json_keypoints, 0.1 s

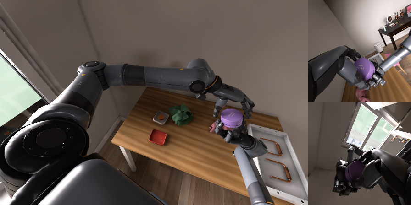R 510 -84 324, 0 36 93, -54 79 -30, 63, tips 17 8 124, 27 88 125, 6 88 125, -14 43 56. L 513 -68 355, 1 -35 -94, -30 89 -33, 88, tips 17 6 124, 28 -99 125, 6 -100 125, -17 -99 121. Camera 119 42 719, 59 35 -73, 52 -86 0
{"right": {"points": [510.1, -127.4, 211.8, 532.6, -116.9, 336.4, 487.8, -51.4, 311.1], "thumb": [16.8, 8.2, 123.7], "index": [27.3, 87.8, 124.9], "middle": [5.6, 88.1, 124.8], "ring": [-13.5, 42.6, 56.0]}, "left": {"points": [511.6, -26.3, 467.7, 496.9, -19.5, 337.1, 529.0, -116.3, 373.2], "thumb": [16.8, 5.5, 123.6], "index": [28.3, -98.8, 124.7], "middle": [5.6, -99.5, 124.8], "ring": [-17.2, -98.7, 120.9]}}

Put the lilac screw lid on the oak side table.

{"right": {"points": [510.4, -127.5, 211.9, 528.7, -111.1, 334.3, 492.0, -57.4, 313.5], "thumb": [20.4, 46.2, 115.6], "index": [26.3, 68.6, 123.9], "middle": [5.6, 66.8, 120.6], "ring": [-13.4, 42.6, 55.9]}, "left": {"points": [510.6, -27.2, 469.5, 514.6, -18.2, 338.2, 508.2, -119.7, 375.8], "thumb": [16.5, 6.2, 123.5], "index": [28.5, -99.1, 124.8], "middle": [5.6, -99.3, 124.8], "ring": [-16.8, -99.1, 120.6]}}
